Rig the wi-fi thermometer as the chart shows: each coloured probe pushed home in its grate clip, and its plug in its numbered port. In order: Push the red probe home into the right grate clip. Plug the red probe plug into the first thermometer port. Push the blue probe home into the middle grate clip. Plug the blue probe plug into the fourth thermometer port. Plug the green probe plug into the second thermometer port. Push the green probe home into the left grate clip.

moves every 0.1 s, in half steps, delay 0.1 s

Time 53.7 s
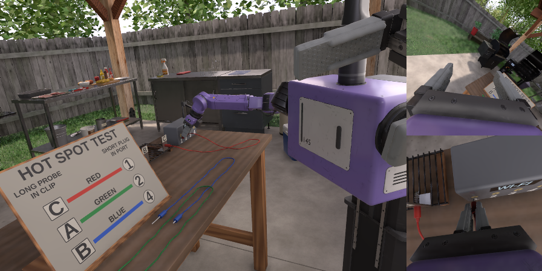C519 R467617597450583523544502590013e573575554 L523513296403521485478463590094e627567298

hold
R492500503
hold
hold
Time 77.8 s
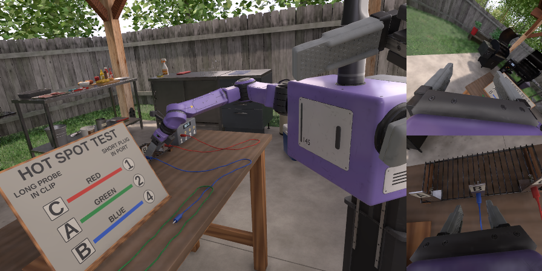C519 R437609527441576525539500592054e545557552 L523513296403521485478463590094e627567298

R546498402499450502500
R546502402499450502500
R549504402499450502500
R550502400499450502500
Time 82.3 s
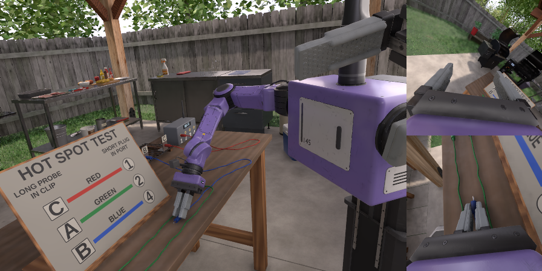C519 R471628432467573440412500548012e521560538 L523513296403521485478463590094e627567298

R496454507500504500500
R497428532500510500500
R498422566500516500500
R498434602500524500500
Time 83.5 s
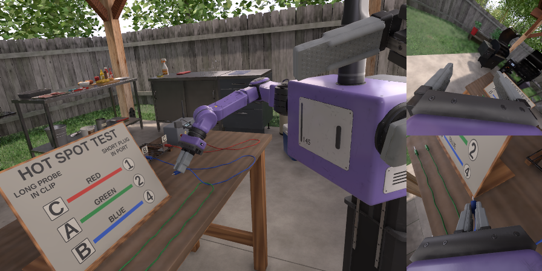C519 R470610480448573455434500576012e561558556 L523513296403521485478463590094e628567298

R510494655502534501500
R513496654502534501500e598500491
R515496655500534500500e591498487
R517498654500536500500e580498484
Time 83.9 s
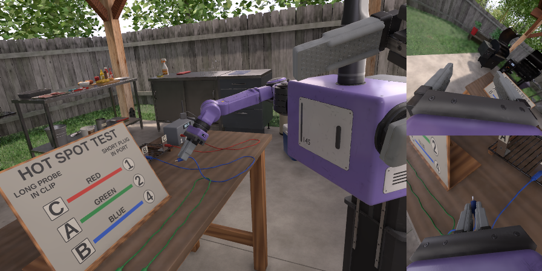C519 R471609506440573466450500587012e579560556 L523513296403521485478463590094e628567298

R519498655500536500500e573498483
R524500655501536498500e563502482
R524500655501536498500e555504483
R526498654500538500500e546504483
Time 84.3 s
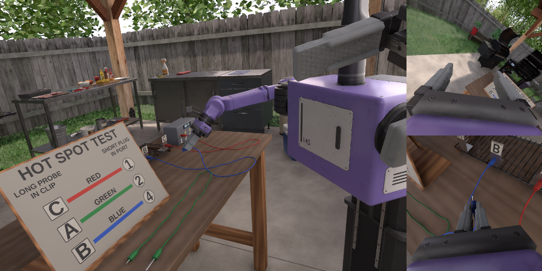C519 R474609531435573478469500595012e592560554 L523513296403521485478463590094e627567298

R527502652500538500500e538500486
R529504653502538501500
R529504653503536499500
R531506654500536500500
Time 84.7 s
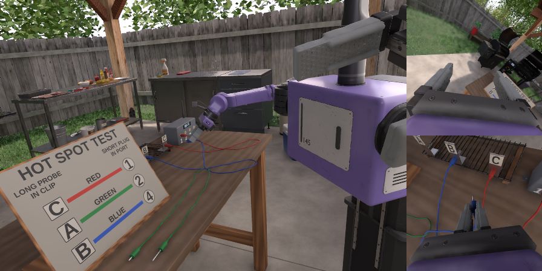C519 R478609553432572491487500599012e598560551 L523513296403521485478463590094e627567298

R532508652500536500500
R533510653500536500500
R534512651502538501500
R537516650503536499500e486500506
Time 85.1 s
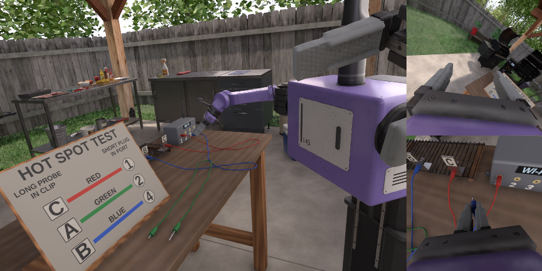C519 R483610582432573506510501600012e600562550 L523513296403521485478463590094e627567298

R538520648503536499500
R536524648501536498500
R533524648500536500500
R524522641502532501500
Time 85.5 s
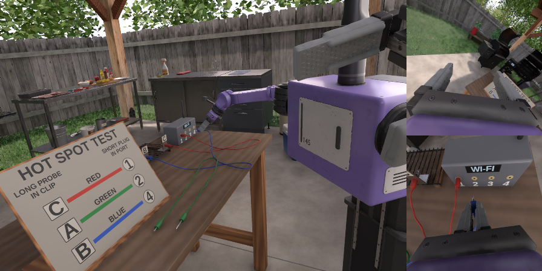C519 R489614606435573520530501596012e597563552 L523513296403521485478463590094e627567298

R512520629502530501500
R490514596503522499500
R476506562
R474500530
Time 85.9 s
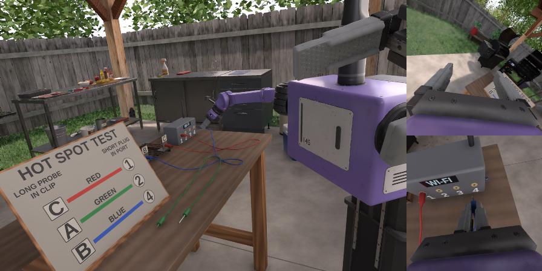C519 R491617626438573530544501590012e588565554 L523513296403521485478463590094e627567298

R481498511
hold
R497500501
hold
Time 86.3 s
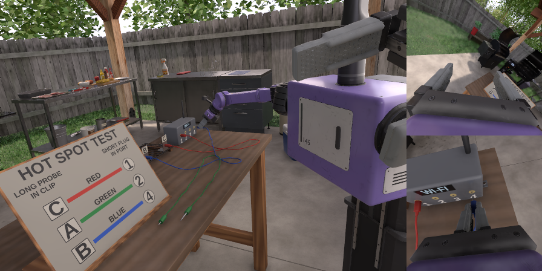C519 R488617629439573531545500589012e583565555 L523513296403521485478463590094e627567298

hold
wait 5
R493498501499502502500
R487498505
R481498506
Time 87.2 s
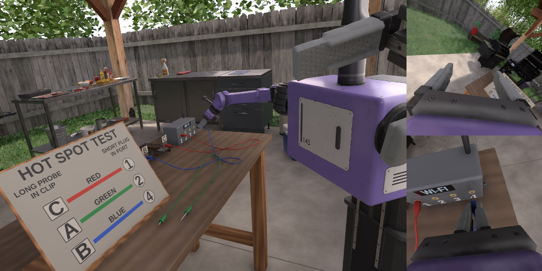C519 R487617629439573531545500589012e582565555 L523513296403521485478463590094e627567298

R479500510
R479500512
R476500513
R476498513
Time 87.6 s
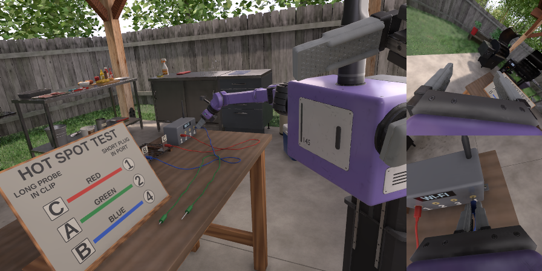C519 R484617630439573531546501589012e579565556 L523513296403521485478463590094e627567298

R472500515
R476500513
hold
hold
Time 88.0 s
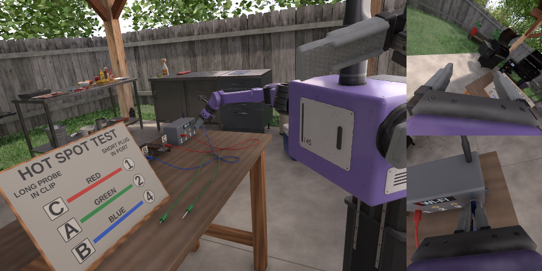C519 R482617631439574530545501589012e574565556 L523513295403521485478463590094e627567298

hold
R494500504502500501500
R500498500500500500522
R501498498
hold
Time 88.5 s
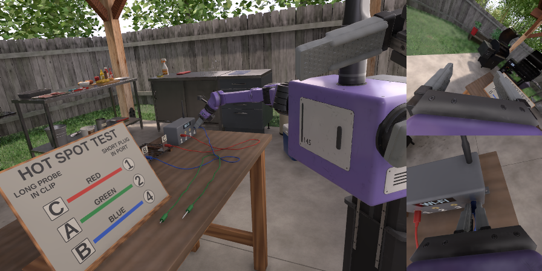C519 R482617631440574530545501589012e574565556 L523513295403521485478463590094e627567298

hold
R507494499 L501500498
R513480497
R520462487499498502500
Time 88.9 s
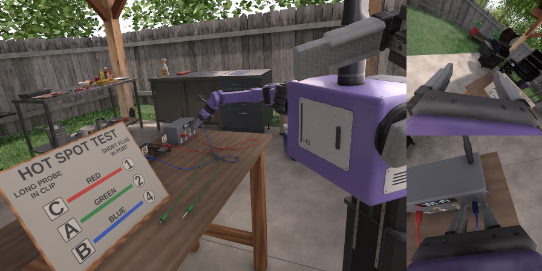C519 R482617631440574530545501589034e575565556 L523513296403521485478463590094e628567298

R518446455500490500500e556478495
R512442417500482500522
R499454381500474500500
R487470360500468500500
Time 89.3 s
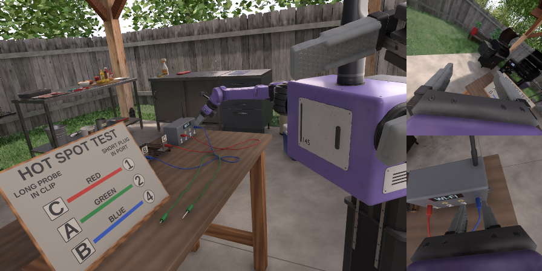C519 R485609625438574528542501591036e583562556 L522513296403521485478463590094e627567298

R479486349500464500500
R474496346500462500500
R475500344497462501500e532500489
R475502344497462501500e524494492
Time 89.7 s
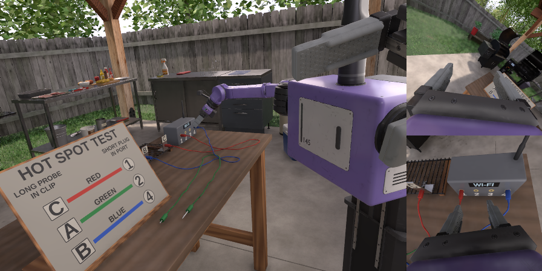C519 R482605602434573517525500597056e593562553 L523513296403521485478463590094e627567298

R476502343498462499500e519494494
R475502344500462500500e511496496
R475502344500462500500
R475502344498462499500 L500500500
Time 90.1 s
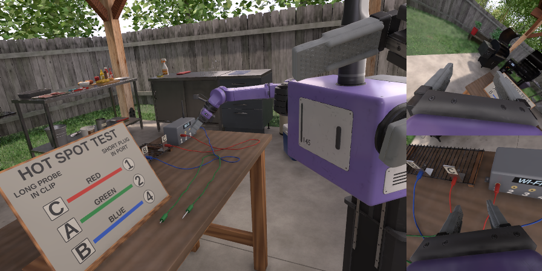C519 R478605577432573503504500600056e596561552 L523513296403521485478463590094e627567298

R476502343498462499500
R476500343497462501500
R477500344499462502500
R476500345499462502500e465498512
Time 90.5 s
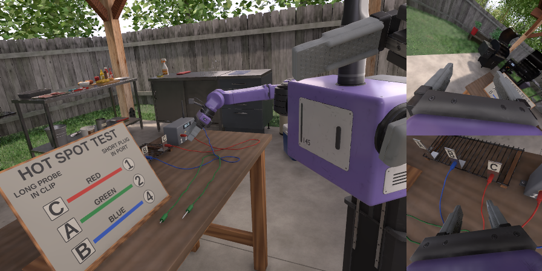C519 R475606551433573488483500599056e595561552 L523513296403521485478463590094e627567298

R478500346500462500500e453494514
R478500346500462500500e443490516
R480500347498462499500 L500500500
R480500347498462499500
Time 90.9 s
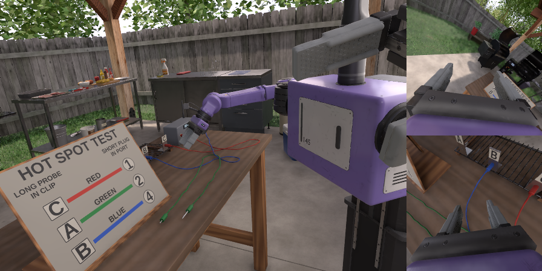C519 R471606526437573475463500593056e588560555 L523513296403521485478463590094e627567298

R479500349500462500500
R479500349500462500500
R480500347499464502500
R482500348499464502500
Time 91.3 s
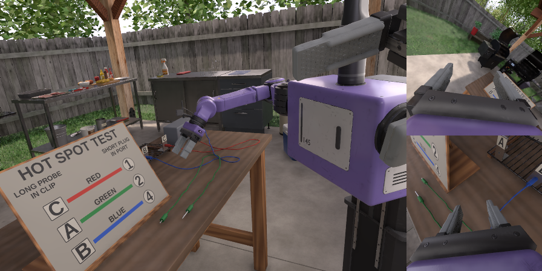C519 R468606501444573462444500583056e575560557 L523513296403521485478463590094e627567298

R481500350499464502500
R481500350500464500500
R481500350500464500500
R481500350500464500500
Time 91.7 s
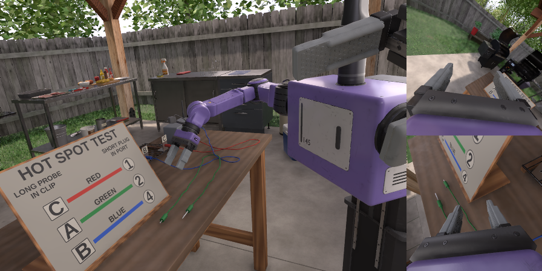C519 R464606476453573451428500569056e556558555 L523513296403521485478463590094e627567298

R481500350499464502500
R482502352499464502500
R483508360499464502500e383492430
R485516374500466500500
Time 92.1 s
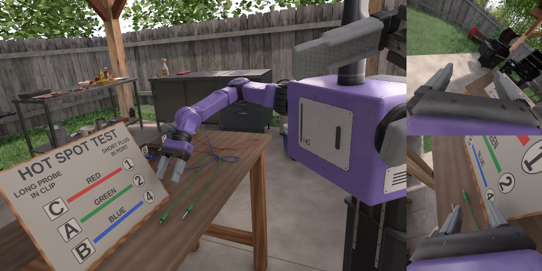C519 R461606451464573442415500553056e534555547 L523513296404521485478463590094e627567298

R490528412500474500500
R495534451499484502500
R497528483497492501500
hold
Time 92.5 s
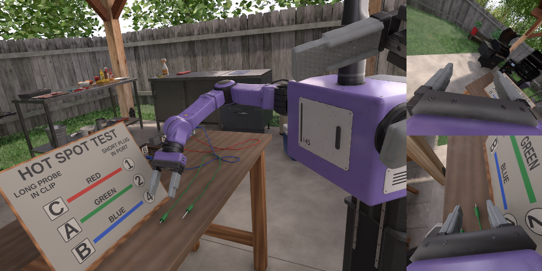C519 R460609435473574438408500539056e520555537 L523513295404521485478463590094e627567298

R500506500
hold
hold
hold
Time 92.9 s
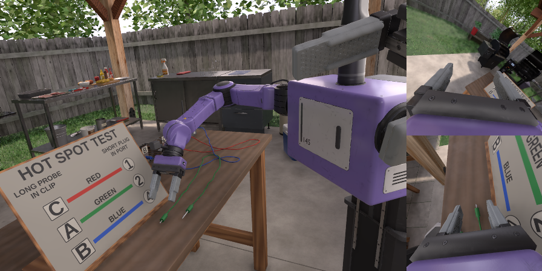C519 R460612434475573436407500537056e520556537 L523513296403521485478463590094e627567298

hold
hold
hold
R499518502502498501478
R498536504502496501500
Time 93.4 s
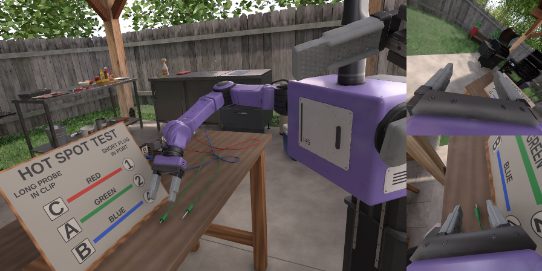C519 R460612434475573436407500537056e520556537 L523513296403521485478463590094e627567298

R498552504502494501500
R500558504500494500500
R500554504500494500500
R501548503
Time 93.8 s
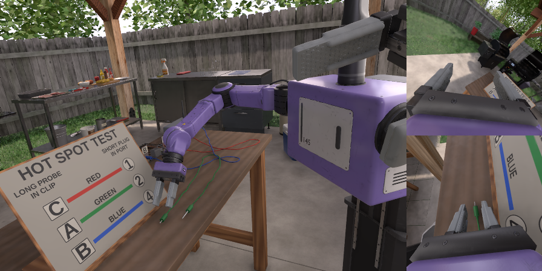C519 R459618434476573436406499535034e519558536 L523513296403521485478463590094e627567298

R500538500
R500532500
R500522500
hold
